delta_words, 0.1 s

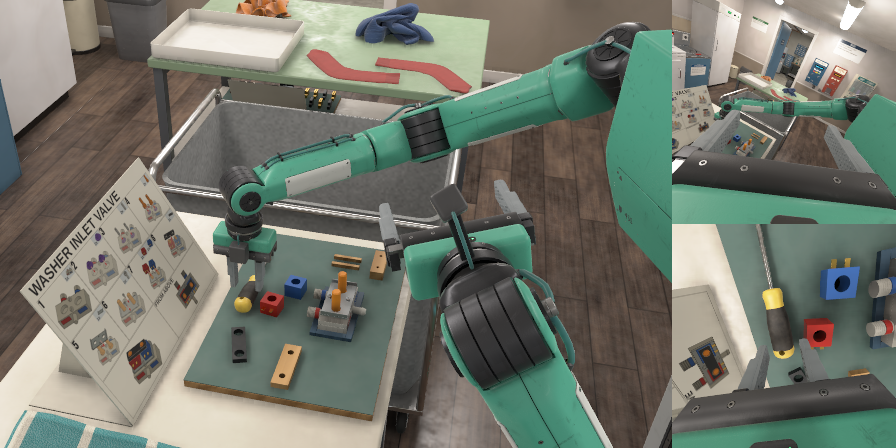R -139 950 1162, 1 100 -1, 97 -1 -23, 40. L 127 433 663, -8 7 99, 97 -21 9, 110. Base. Camera 1028, 2 57 82, 100 -4 0

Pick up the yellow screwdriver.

R down 1 away 1 tipaway 0 L left 1 B500500500
